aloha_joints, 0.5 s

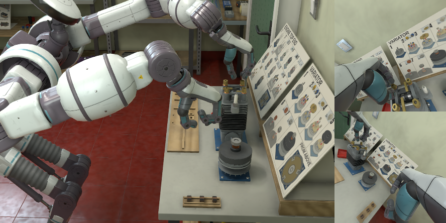R joints -5 103 61 94 104 -71 -3, 719 -525 287, 0 0 -100, 94 34 0, 9, tips 24 37 133, 26 79 135, 9 54 93. L joints 146 12 -92 81 69 -89 81, 865 -113 264, 5 1 -100, -97 -22 -5, 18, tips 21 -39 153, 33 -77 154, 9 -78 154. Torso joints 273. Base. Camera 686 -1513 896, -5 87 -49, 100 5 -1
[2.544, 0.214, -1.601, 1.412, 1.206, -1.551, 1.407, 0.15, 0.021, -0.039, 0.153, 0.033, -0.077, 0.154, 0.009, -0.078, 0.154, -0.080, 1.804, 1.060, 1.646, 1.810, -1.237, -0.053, 0.07, 0.024, 0.037, 0.133, 0.026, 0.079, 0.135, 0.009, 0.054, 0.093, 0.273, 0.000, 0.000, 0.000]

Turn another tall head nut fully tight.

[2.558, 0.093, -1.644, 1.251, 1.219, -1.741, 1.659, 0.16, 0.021, -0.039, 0.153, 0.033, -0.077, 0.154, 0.009, -0.078, 0.154, -0.080, 1.804, 1.060, 1.646, 1.811, -1.236, -0.053, 0.08, 0.024, 0.038, 0.133, 0.026, 0.079, 0.135, 0.009, 0.054, 0.092, 0.274, 0.000, 0.000, 0.000]
